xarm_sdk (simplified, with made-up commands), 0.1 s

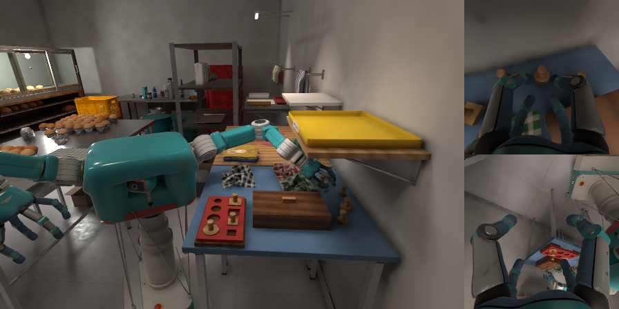R 497 -239 211, 7 42 -91, -72 65 24, 100, tips 0 -57 123, 56 0 123, 0 56 123, -56 0 123. L 458 657 99, 58 56 -59, 79 -22 57, 38, tips 0 26 123, 26 0 123, 0 -25 123, -26 0 123. Base. Camera 1055 -24 567, -85 37 -38, 41 91 -2
right.set_servo_cartesian([496.9, -239.3, 210.6, 165.0, 20.0, -137.0])
right.set_gripper_position(671)
right.move_thumb(0.0, -56.6, 123.1)
right.move_index(56.4, 0.0, 123.1)
right.move_middle(0.0, 56.3, 123.0)
right.move_ring(-56.4, 0.0, 123.1)
left.set_servo_cartesian([458.0, 657.4, 98.8, 136.0, -34.9, 103.3])
left.set_gripper_position(254)
left.move_thumb(0.0, 25.7, 123.5)
left.move_index(25.7, 0.0, 123.4)
left.move_middle(0.0, -25.3, 123.1)
left.move_ring(-26.0, 0.0, 123.5)
base.move(0.0, 0.0, 0.0)

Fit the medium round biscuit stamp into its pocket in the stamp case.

right.set_servo_cartesian([496.8, -239.4, 210.6, 165.0, 20.1, -137.0])
right.set_gripper_position(673)
right.move_thumb(0.0, -56.7, 123.0)
right.move_index(56.7, 0.0, 123.1)
right.move_middle(0.0, 56.6, 123.0)
right.move_ring(-56.7, 0.0, 122.9)
left.set_servo_cartesian([464.2, 663.7, 95.0, 139.0, -33.9, 101.6])
left.set_gripper_position(252)
left.move_index(25.3, 0.0, 123.3)
left.move_middle(0.0, -24.8, 123.3)
left.move_ring(-26.1, 0.0, 123.5)
base.move(-0.3, 0.0, 0.0)
